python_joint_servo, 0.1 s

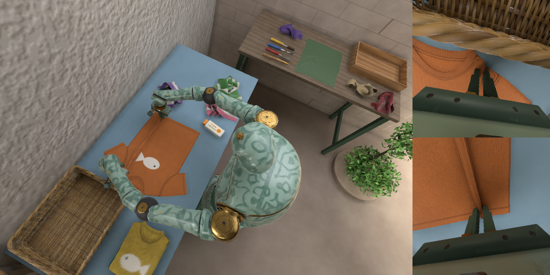R joints 88 17 -98 42 -115 88 -90, 645 -217 15, 0 -1 -100, 100 0 0, 10. L joints 83 18 -83 43 106 -94 -36, 646 216 15, 0 0 -100, 100 1 0, 9. Torso joints 272. Base. Camera 222 329 1148, 9 -43 -90, -90 -42 12
right.servo_j([1.543, 0.305, -1.712, 0.735, -2.012, 1.538, -1.577])
right.gripper.move(0.010)
left.servo_j([1.451, 0.312, -1.446, 0.745, 1.851, -1.648, -0.633])
left.gripper.move(0.009)
torso.move(0.272)
base.move(0.000, 0.000, 0.000)

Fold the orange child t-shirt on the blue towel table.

right.servo_j([1.538, 0.304, -1.712, 0.732, -2.011, 1.534, -1.578])
right.gripper.move(0.006)
left.servo_j([1.450, 0.312, -1.447, 0.748, 1.850, -1.648, -0.631])
left.gripper.move(0.006)
